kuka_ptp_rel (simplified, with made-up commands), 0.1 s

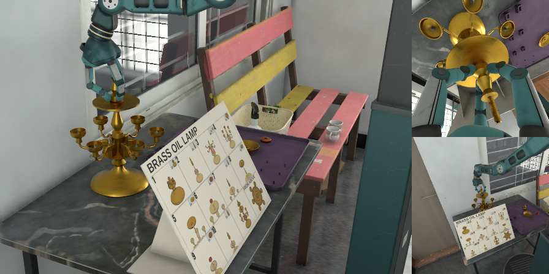R joints -29 49 40 6 -65 167, 554 273 266, -21 -17 -96, -72 -64 26, 22, tips 0 -18 150, 19 11 152, -16 10 151. Torso joints 833. Base. Camera -354 1245 718, 49 -77 -40, -84 -55 3

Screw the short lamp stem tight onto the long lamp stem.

PTP_REL {A1 0.00, A2 -0.19, A3 0.39, A4 -0.14, A5 -0.07, A6 0.36}
